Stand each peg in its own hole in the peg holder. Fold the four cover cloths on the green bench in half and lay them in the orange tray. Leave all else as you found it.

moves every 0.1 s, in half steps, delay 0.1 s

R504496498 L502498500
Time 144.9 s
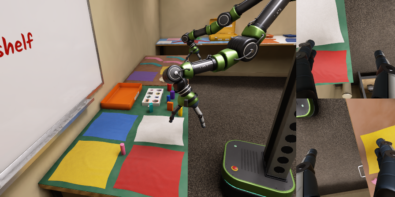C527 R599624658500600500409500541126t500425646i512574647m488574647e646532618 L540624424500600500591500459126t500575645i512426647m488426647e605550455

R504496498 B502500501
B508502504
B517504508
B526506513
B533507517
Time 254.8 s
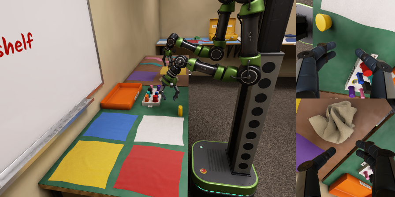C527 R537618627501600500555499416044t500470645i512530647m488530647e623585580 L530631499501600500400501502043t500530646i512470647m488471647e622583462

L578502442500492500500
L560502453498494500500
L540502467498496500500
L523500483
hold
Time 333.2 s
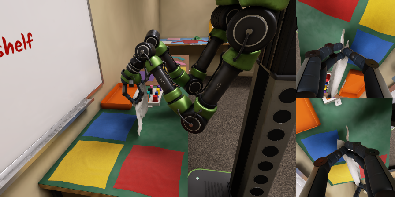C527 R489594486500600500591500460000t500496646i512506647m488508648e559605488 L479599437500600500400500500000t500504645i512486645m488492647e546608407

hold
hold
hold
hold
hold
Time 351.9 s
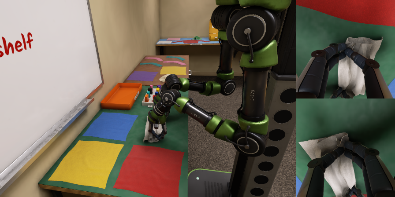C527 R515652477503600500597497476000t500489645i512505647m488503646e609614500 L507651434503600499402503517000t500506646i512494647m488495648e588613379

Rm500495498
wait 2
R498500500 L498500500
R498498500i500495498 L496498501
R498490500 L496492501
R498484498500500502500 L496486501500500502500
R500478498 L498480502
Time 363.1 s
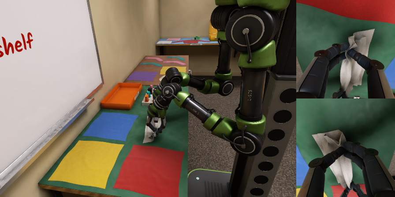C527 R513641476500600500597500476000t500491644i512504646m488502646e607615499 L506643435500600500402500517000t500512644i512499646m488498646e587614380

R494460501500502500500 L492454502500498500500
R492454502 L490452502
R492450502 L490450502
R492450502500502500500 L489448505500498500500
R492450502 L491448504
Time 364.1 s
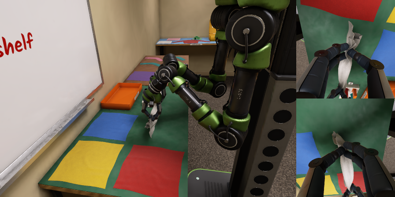C527 R509622477500600500596500473000t500490644i512504646m488502646e595615495 L501623437500600500401500515000t500512644i512499646m488498646e576615389

R473460506 L473458506
R463464508500502500500 L463464508
R455468510 L455470510500498500500
R449472511 L447472512
R445474512 L445474512
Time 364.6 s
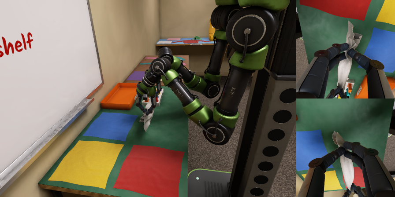C527 R502614478500600500596500472000t500490644i512504646m488502646e584613492 L494615438500600500401500513000t500512644i512499646m488498646e566614396

R443476512 L443474512
R443476512500502502500 L443476512
R443476510 L443478510500498500500
R441478513 L441480513
R439482513 L439482513
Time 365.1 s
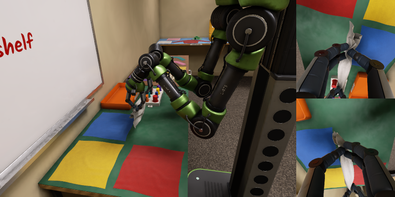C527 R490610481500600500596500471000t500490644i512504646m488502646e572610490 L481610441500600500401500513000t500512644i512499646m488498646e555611402

R437488514 L437488514
R436492514 L436492514
R434496514 L434496514
R432496515 L431496513
R432498515 L431498513
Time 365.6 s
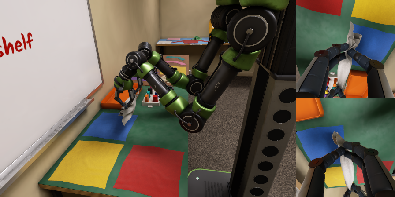C527 R476608484500600500596500471000t500490644i512504646m488502646e561606490 L468609444501600500401501512000t500512644i512499646m488498646e544607407

R432498515 L432498515500500502500
R431498513 L432498515
R432498515 L432498515
R432498515 L432498515
R434498514 L432498515
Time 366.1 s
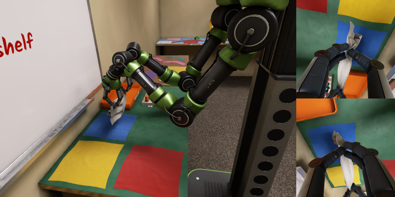C527 R461608487500600500596500471000t500490644i512504646m488502646e551601490 L453609447501600500401501512000t500512644i512499646m488498646e534602411

R437498514 L437498514
R445496512 L445498510
R459496509 L459498509
R473498506 L473498506
R486498503 L486498503
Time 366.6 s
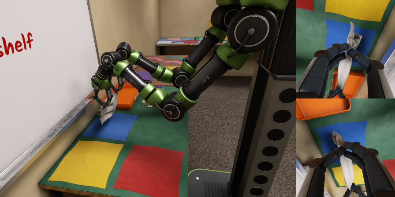C527 R449608489500600500596500471000t500490644i512504646m488502646e542595491 L441609449501600500401501512000t500512644i512499646m488498646e526596414

hold
hold
hold
hold
hold
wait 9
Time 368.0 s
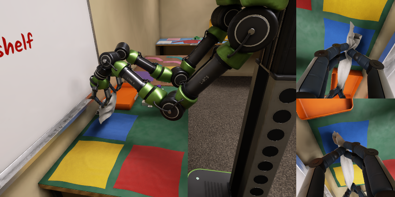C527 R448608490499600500596501471000t500490644i512504646m488502646e541594491 L439609449500600500401500512000t500512644i512499646m488498646e525595414

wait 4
B500497500
B500489500
B500478500
B500466500
B500456500
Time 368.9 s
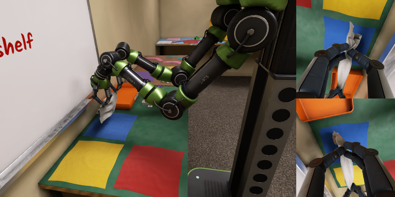C527 R449608492500600501596501471000t500490644i512504646m488502646e542594495 L440609452500600501401500512000t500512644i512499646m488498646e526595418

B500447500
B500440500
B500434500
L502498500 B500430500
B499429500
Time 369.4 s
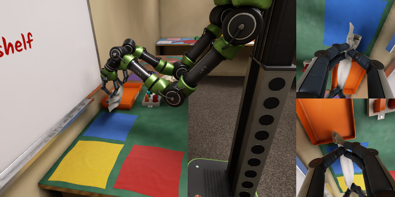C527 R455608520499600501596501471000t500490644i512504646m488502646e548594522 L446609480500600500401500512000t500512644i512499646m488498646e531595445

B499429500
B500432499
B500436499
B500442500
B500449500
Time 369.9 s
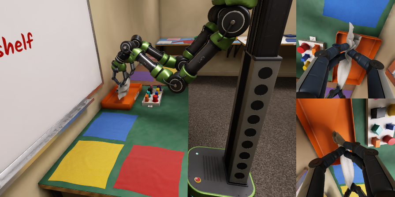C527 R463608556499600500596501471000t500490644i512504646m488502646e555594556 L454608515500600500401500512000t500512644i512499646m488498646e539595479

B500458500
B500469500
B500480500
hold
hold
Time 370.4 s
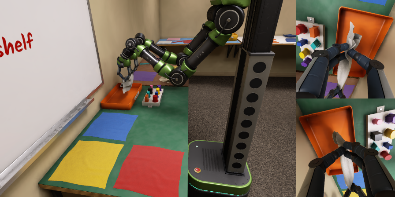C527 R467608575499600500596501471000t500490644i512504646m488502646e559594575 L458608535500600500401500512000t500512644i512499646m488498646e543595498

R501498494
hold
hold
hold
hold
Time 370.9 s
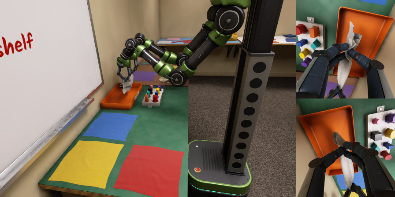C527 R467608574499600501596501471000t500490644i512504646m488502646e560594576 L458609534500600500401500512000t500512644i512499646m488498646e543595499

hold
hold
hold
hold
hold
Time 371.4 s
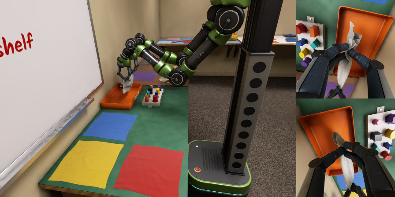C527 R467608575499600500596501471000t500490644i512504646m488502646e560594576 L458609534500600500401500512000t500512644i512499646m488498646e543595499

hold
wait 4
R504504499 L504504499
R504512501 L506512499
R506526501 L508526498
R508538500 L510536498
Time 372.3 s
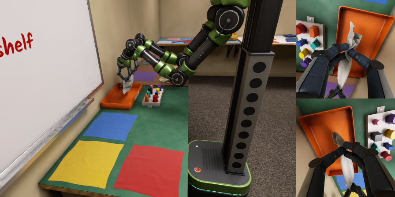C527 R467609575499600500596501471000t500490644i512504646m488502646e560594576 L459610534500600500401500512000t500512644i512499646m488498646e544596499

R510548500 L510546498
R510550500 L510548498
R504548499500500500500 L506546499
R498546500 L500544500
R488540503 L490538500
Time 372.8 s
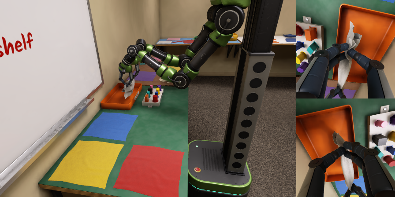C527 R468619575500600500596500471000t500490644i512504646m488502646e564597576 L460619534500600500401500512000t500512644i512499646m488498646e548599497

R482534504 L482534502
R477530505 L477530505
R475528506 L473528506
R473526506 L471526506
R471526508 L471526506
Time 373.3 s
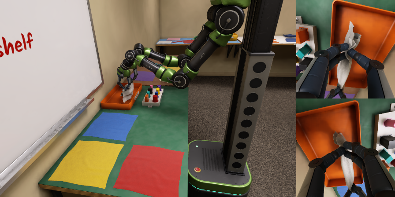C527 R464626575500600500596500471000t500490644i512504646m488502646e563597577 L455626535500600500401500512000t500512644i512499646m488498646e547598497

R469524509 L471526506
R469524507 L469524507
R469522507 L468522505
R471524506 L468522505
R469522507 L468522505
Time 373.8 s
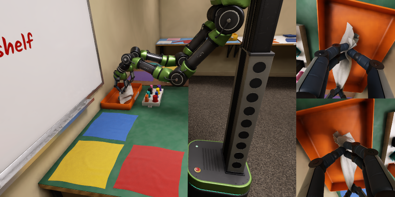C527 R457631577500600500596500471000t500490644i512504646m488502646e559593577 L449632536500600500401500512000t500512644i512499646m488498646e543595498

R469522507 L471522506
R469522507 L471522506
R473522506 L471522506
R475522506 L475522506
R477522505 L477522505
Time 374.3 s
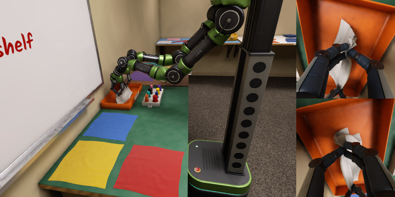C527 R450636578500600500596500471000t500490644i512504646m488502646e554589578 L442637537500600500401500512000t500512644i512499646m488498646e538591499

R477522505 L479522505
R479520505 L479520505
R479520505 L479520505
R480518504 L480518504
R486516503 L484514503
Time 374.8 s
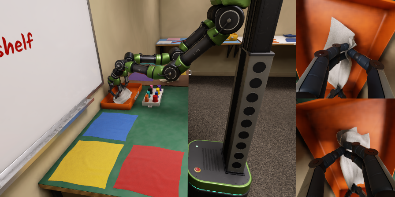C527 R445641579500600500596500471000t500490644i512504646m488502646e549584578 L437642539500600500401500512000t500512644i512499646m488498646e534587501

R490510502 L490510502
hold
R500500502 L500500500
hold
hold
hold
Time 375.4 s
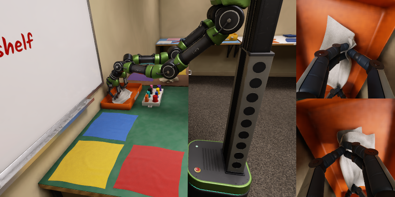C527 R443643580500600500596500471000t500490644i512504646m488502646e547581578 L435644539500600500401500512000t500512644i512499646m488498646e532585502

R500500500 L500502500
R498502502 L498504498
R495506503 L494506499
R493508506 L491508498
R493510506 L489510498498500500500
R493510506500500498500 L489510496
